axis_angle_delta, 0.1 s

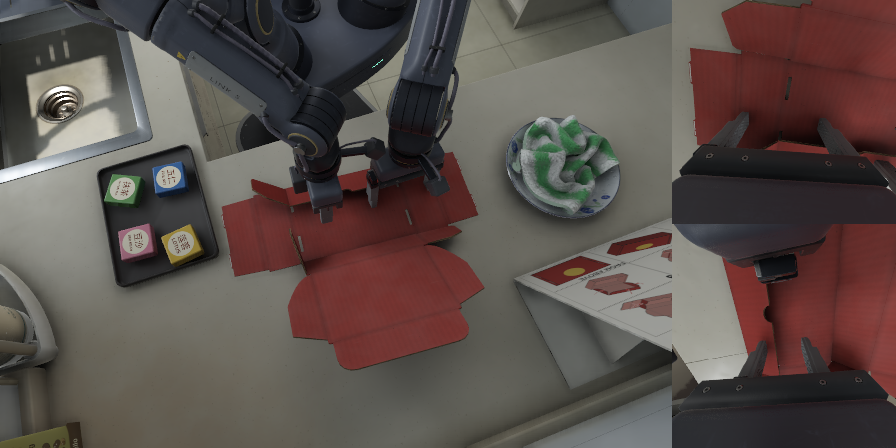R 406 -279 38, 8 -3 -100, 91 -41 8, 49. L 471 -146 16, 11 -4 -99, -34 -94 0, 100. Base. Camera 659 -453 748, -27 22 -94, 63 78 0

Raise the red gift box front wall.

right position: 0.2 -0.2 -1.1; rotation: -0.38 -0.92 -0.14 1.1; gripper: 4.8
left position: -0.2 0.1 -1.0; rotation: 0.39 0.76 -0.52 0.7
base: 0.0 0.0 0.0
